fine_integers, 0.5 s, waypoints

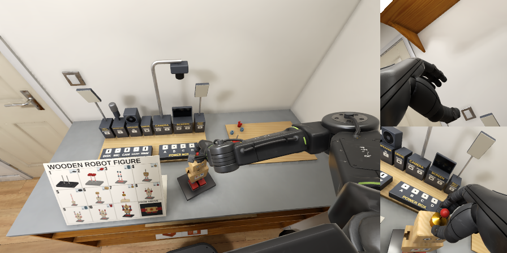R 422 -114 1083, 6 25 -97, 97 -23 0, 18, tips 13 23 104, 20 54 106, 6 54 104, -9 36 47, -18 35 43. L 461 362 1430, 78 -19 -59, -62 -13 -77, 50, tips 13 -8 104, 17 -71 106, 3 -70 105, -11 -71 102, -23 -72 92. Base. Head -12 48. Camera 130 -16 1600, 65 -14 -74, -21 -98 0
42238,-11432,108305,-23217,-18470,-3059,1812,1308,2308,10423,2044,5410,10570,557,5350,10450,-884,3569,4718,-1833,3526,4254,46108,36214,142960,-17723,17040,-10697,4956,1254,-807,10429,1739,-7067,10557,324,-6978,10482,-1064,-7068,10223,-2309,-7201,9174,0,0,0,-2166,8370

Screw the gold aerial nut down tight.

42306,-11416,108467,-18624,-22666,-2413,2568,1288,1878,10440,2158,5810,10585,565,5805,10463,-903,3593,4715,-1802,3527,4247,46086,36217,142967,-17714,17040,-10691,4958,1246,-816,10425,1787,-7077,10556,322,-7031,10530,-1062,-7101,10224,-2317,-7197,9177,0,-4,-3,-2166,8370
